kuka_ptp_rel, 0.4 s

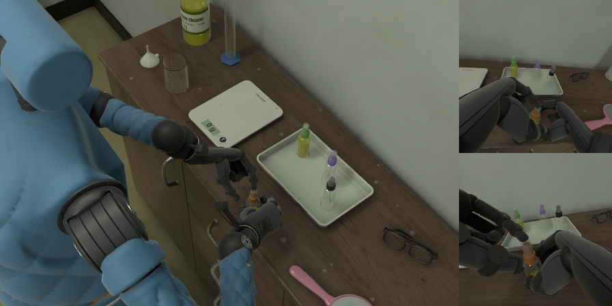R joints 17 58 -56 124 -3 -34 116, 418 -153 50, 18 72 -68, 97 -24 0, 26, tips 18 25 123, 25 67 125, 6 68 124, -14 43 57. L joints 36 4 -67 114 3 -85 105, 393 -142 129, 2 -67 -74, -96 -21 16, 18, tips 16 -23 123, 26 -71 125, 6 -44 75, -13 -40 66. Torso joints 382. Camera -58 -780 1273, 34 51 -79, 82 -57 -2

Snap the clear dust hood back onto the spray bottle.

R: PTP_REL {A1 -0.10, A2 -0.04, A3 0.02, A4 0.06, A5 -0.14, A6 -0.07, A7 0.02}
R: SET_thumb({thumb_x -3.9, thumb_y -25.9, thumb_z 8.2})
R: SET_index({index_x 1.0, index_y 15.3, index_z 4.2})
R: SET_middle({middle_x 0.0, middle_y 14.2, middle_z 5.1})
L: PTP_REL {A1 3.17, A2 1.00, A3 3.47, A4 7.25, A5 4.62, A6 -7.77, A7 -1.00}
L: GRIP(38.6)
L: SET_thumb({thumb_x -0.1, thumb_y 14.4, thumb_z 0.0})
L: SET_index({index_x 0.6, index_y -9.5, index_z -0.8})
